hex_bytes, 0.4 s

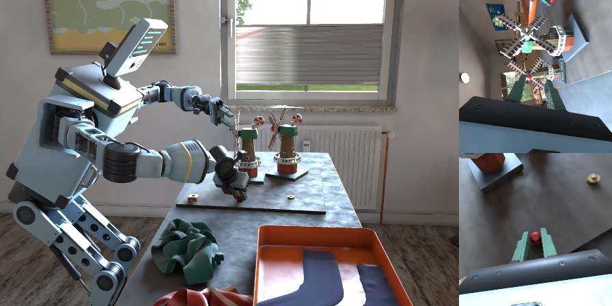R 32 541 1473, 30 77 56, 88 0 -48, 23. L 2 357 1896, 62 26 -74, 5 93 37, 38. Base. Camera 573, 0 26 97, 100 1 0

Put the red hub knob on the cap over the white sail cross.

8CA7FB7117C57EA754FFF7AA7D28C074F841668F84800800800
